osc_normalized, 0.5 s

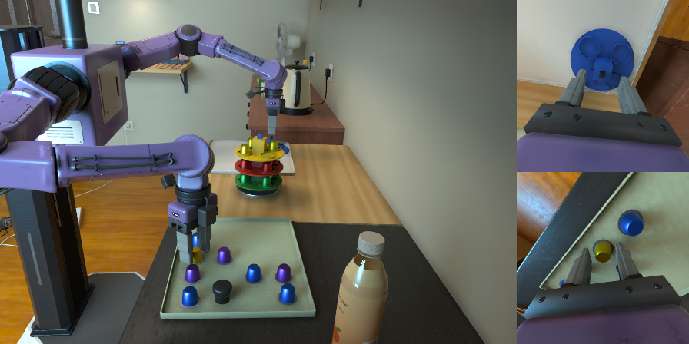R 390 -424 28, 0 0 -100, 61 79 0, 42. L 624 289 88, 0 0 -100, 7 100 0, 56. Base. Camera 457 -1099 490, 8 92 -38, 100 -7 3

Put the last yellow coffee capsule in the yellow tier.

[-0.001, -0.002, 0.000, 0.000, 0.000, 0.000, 0.48, 0.000, 0.000, 0.000, 0.000, 0.000, 0.000, -0.18, 0.000, 0.000, 0.000]
